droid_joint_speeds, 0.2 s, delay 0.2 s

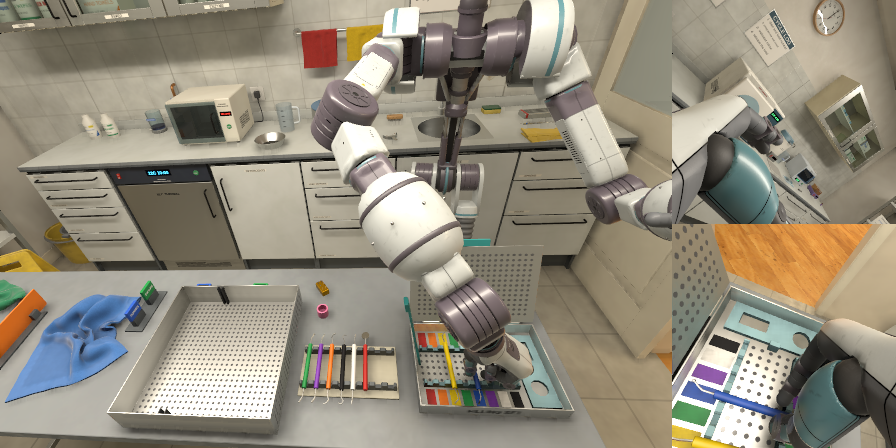R joints 96 11 -121 58 -49 53 123, 749 33 43, -12 -24 -96, 0 97 -25, 2, tips 21 42 153, 24 74 155, 9 55 92. L joints 34 28 0 101 86 -43 43, 760 230 410, 23 -97 1, -97 -23 -12, 119, tips 21 14 152, 30 -130 154, 6 -130 154. Torso joints 561. Base. Camera 1140 -125 703, -77 -22 -60, -22 97 -8

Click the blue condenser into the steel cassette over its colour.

[0.01, 0.02, 0.00, 0.01, -0.01, 0.00, -0.01, 1.00, -0.002, 0.010, 0.000, -0.001, -0.015, 0.000, 0.000, 0.000, 0.000, 0.02, 0.00, 0.00, 0.01, -0.01, 0.00, 0.02, 0.00, 0.000, 0.000, 0.000, 0.000, 0.000, 0.000, 0.000, 0.000, 0.000, -0.004, 0.000, 0.000, 0.00]
